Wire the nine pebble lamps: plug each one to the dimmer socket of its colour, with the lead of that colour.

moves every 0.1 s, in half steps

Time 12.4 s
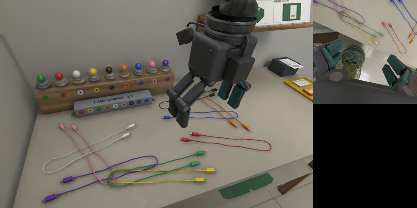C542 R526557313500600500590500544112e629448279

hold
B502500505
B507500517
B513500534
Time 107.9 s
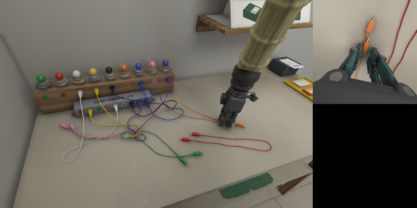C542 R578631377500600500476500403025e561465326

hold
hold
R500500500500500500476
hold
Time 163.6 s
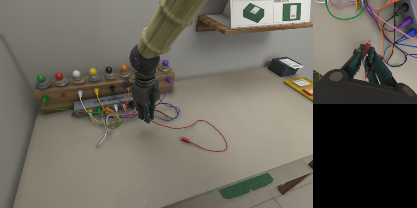C542 R491614366501600499561500579011e546462318

R376488512501534502500e411526483
R378490511502534501500e415530480
R378490511502534501500e414534478
R378490511500532500500
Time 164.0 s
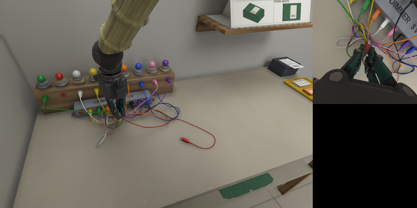C542 R464611368501600500579500561011e527468313

R376488510501532502500
R378490510501534502500
R384494510502534501500
R405514510502526501500
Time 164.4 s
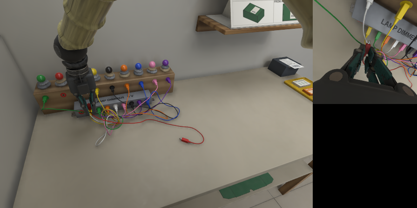C542 R438609370501600499592500539011e509478308

R431536508501518502500
R464554506501510502500
R491560505
R502556501
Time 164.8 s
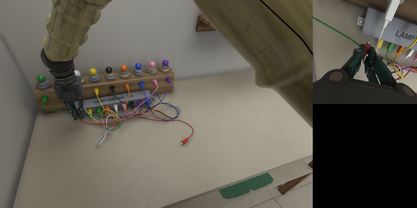C542 R428619371500600499595500531011e500489309

R502546501
R502526501
hold
hold
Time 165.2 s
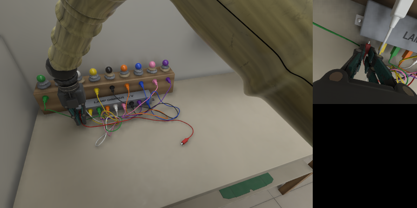C542 R428626372500600500595500531011e499493310

hold
hold
R499502502
R497502505498500499500
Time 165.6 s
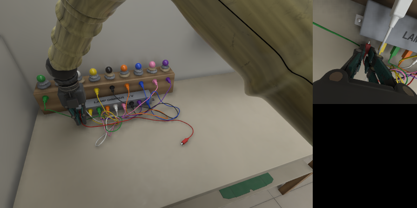C542 R428626372500600500595500531011e499493310

R497502509
R494502514500500500500
R493500519502500501500
R494500521
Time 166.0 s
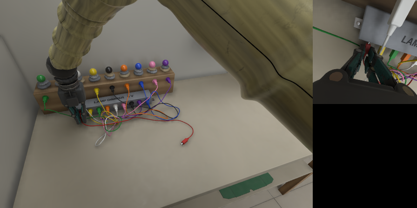C542 R428626374501600498595500531011e498496312

R492500523
R495502518502500501500
hold
hold
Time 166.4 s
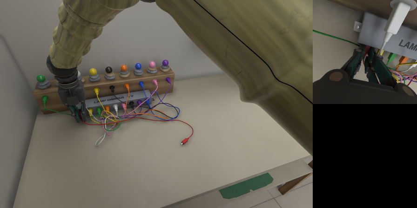C542 R427626375500600499595500531011e498497313

R498502507
R501502502502500501511
R500502500
hold
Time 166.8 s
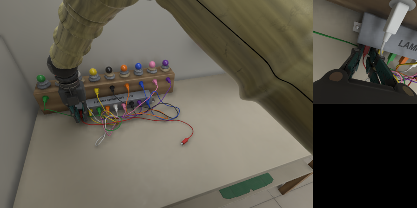C542 R427626376500600499595500531022e498496312

hold
R499494498
R501478498
R501456496
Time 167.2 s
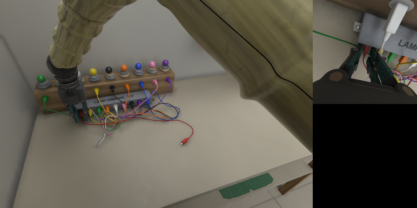C542 R427625375500600500595500531022e499495312

R504428493
R514414485500498500503
R550432472499486498500
R589466463499470498507
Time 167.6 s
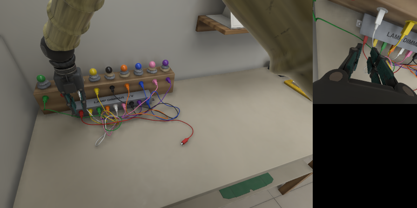C542 R432609372500600500594500535025e505482307

R615492466500452500500
R626504475498438501506e604442534
R630508480498432499500e611456544
R628510482498432499506
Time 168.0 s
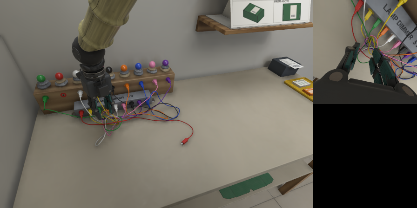C542 R458609366500600500571500570038e526468313

R626510481499432498500
R628510481499432498506
R628508481499432498500
R628508482499432498506
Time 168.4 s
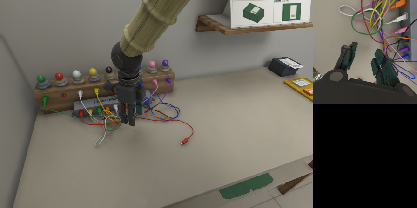C542 R485611362500600500528500596051e549462319

R628508482499432498500
R628508481498432499506
R626508481499434498500e629500520
R626510483499434498506e629504513
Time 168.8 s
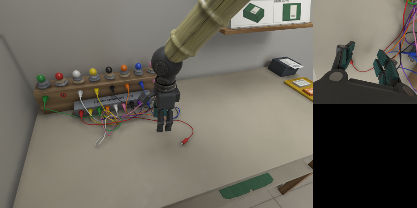C542 R512613358500600500478500598063e576460323

R624510482499434498500e625506506
R616508482499440498500
R590506486499454498500
R560504492499468498500
